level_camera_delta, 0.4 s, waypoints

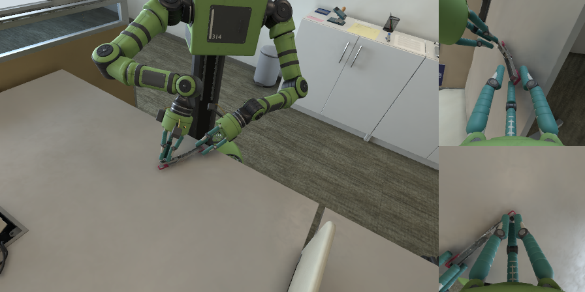R -88 603 564, -25 87 -43, -76 -45 -47, 12. L 21 620 641, -75 41 -52, -33 46 83, 32. Camera 647, 9 69 72, 99 -13 0

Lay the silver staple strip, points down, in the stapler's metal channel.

R499503500500500500497 L500500500
